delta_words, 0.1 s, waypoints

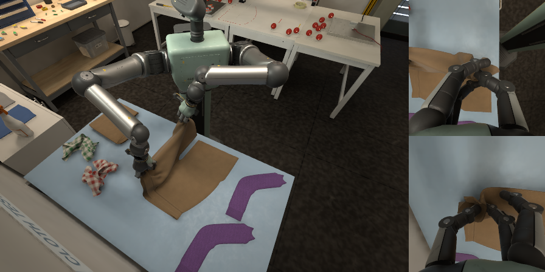R -300 887 435, -17 99 -1, 47 9 88, 0, tips 0 -1 139, 23 49 147, 0 13 150, -23 50 147. L -105 761 690, -31 93 18, 59 4 81, 0, tips 0 1 140, 23 14 139, 0 -13 150, -23 8 141. Base. Camera 1824, 0 80 60, 100 0 0

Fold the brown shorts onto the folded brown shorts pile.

R left 19 down 9 away 11 tipaway 0t500516489i500500500m500474488r500499499 L left 12 up 1 away 8 tipnear 1 tipright 1t500484490i500500500m500525488r500502499 B500501500
